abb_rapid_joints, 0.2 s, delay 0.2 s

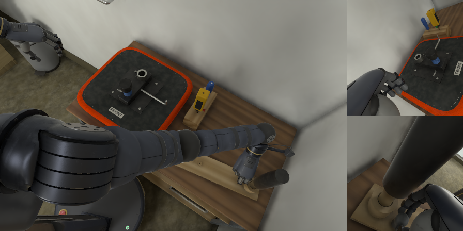R joints 27 27 66 42 -46 -99 135, 230 -662 48, -3 -10 -99, -96 28 0, 17, tips 15 30 124, 24 63 126, 6 62 125, -10 42 57, -22 42 51. L joints 21 39 -23 125 60 -77 -11, 441 131 300, 6 -9 -99, -54 84 -10, 61, tips 15 -9 125, 21 -85 126, 4 -85 125, -12 -86 122, -27 -88 109. Torso joints 839. Base. Camera 22 -361 902, 43 3 -90, 19 -98 6
T_ROB_R: MoveAbsJ [27.1,26.8,66.2,42.0,-45.8,-98.7,134.5], vmax, fine, tool0;
T_ROB_R: g_MoveTo 17.2;
T_ROB_R: Set_thumb [15.1,30.4,123.8];
T_ROB_R: Set_index [23.6,62.9,125.6];
T_ROB_R: Set_middle [6.2,62.3,125.1];
T_ROB_R: Set_ring [-10.3,41.5,56.8];
T_ROB_R: Set_little [-21.7,41.7,51.4];
T_ROB_L: MoveAbsJ [20.6,39.2,-23.3,125.2,60.1,-77.2,-11.1], vmax, fine, tool0;
T_ROB_L: g_MoveTo 61.2;
T_ROB_L: Set_thumb [14.6,-8.9,124.7];
T_ROB_L: Set_index [21.0,-85.0,125.7];
T_ROB_L: Set_middle [4.1,-85.2,125.3];
T_ROB_L: Set_ring [-12.4,-86.0,121.6];
T_ROB_L: Set_little [-27.2,-87.7,109.4];
Set_torso [838.6];
Set_base [0.0,0.0,0.0];

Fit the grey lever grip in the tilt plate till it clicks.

T_ROB_R: MoveAbsJ [25.9,20.6,65.0,57.2,-47.0,-106.5,129.5], vmax, fine, tool0;
T_ROB_R: g_MoveTo 2.6;
T_ROB_R: Set_thumb [18.1,57.4,112.8];
T_ROB_R: Set_index [21.5,47.1,120.0];
T_ROB_R: Set_middle [5.6,48.1,118.9];
T_ROB_R: Set_ring [-10.5,41.7,56.7];
T_ROB_R: Set_little [-21.0,40.9,51.8];
T_ROB_L: MoveAbsJ [20.6,39.2,-23.2,125.2,60.2,-77.2,-11.2], vmax, fine, tool0;
T_ROB_L: Set_thumb [14.7,-8.6,124.7];
T_ROB_L: Set_index [20.9,-85.7,125.7];
T_ROB_L: Set_middle [4.1,-85.1,125.3];
T_ROB_L: Set_ring [-12.4,-85.8,121.6];
T_ROB_L: Set_little [-27.2,-87.6,109.4];
